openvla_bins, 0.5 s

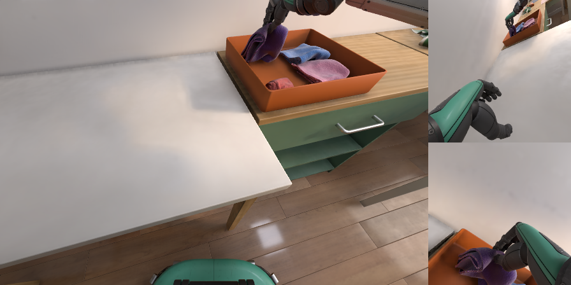R 168 -367 474, -12 8 99, -19 -98 6, 5, tips 9 32 125, 22 50 126, 3 54 129, -13 49 123, -28 49 109. L -471 -43 226, 9 49 87, -55 75 -37, 66, tips 15 -6 124, 21 -88 125, 4 -88 125, -12 -88 121, -27 -88 110. Base. Head 0 32. Camera 1087, 0 -59 -80

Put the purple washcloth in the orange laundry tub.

132 151 128 126 128 128 0 128 128 128 128 128 128 128 128 128 128 128 128 128 128 128 128 128 128 128 128 128 175 128 128 128 128 128 128 128 128 128 128 128 128 128 128 128 128 128 128 128 128
